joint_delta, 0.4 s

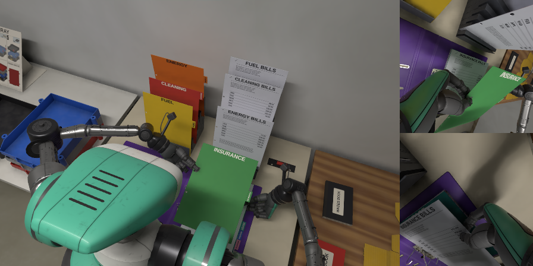R joints 32 71 -33 103 101 -85 96, 404 -256 53, -27 89 -38, 4 -39 -92, 2, tips 14 38 125, 20 55 124, 8 56 124, -10 41 57, -20 37 55. L joints 90 51 -89 118 112 -41 108, 404 -53 193, -36 -93 -8, -41 8 91, 0, tips 15 -42 123, 21 -53 125, 7 -52 124, -9 -40 62, -20 -37 56. Torso joints 203. Base. Camera -153 -251 1137, 59 20 -78, 35 -94 2

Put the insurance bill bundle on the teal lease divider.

R503552484633342539653522t500488500i503511501m499510501r500499508l500501501 L500500500500500500500500t504471485i499515493m498513492r500500500l501500500 B500500500
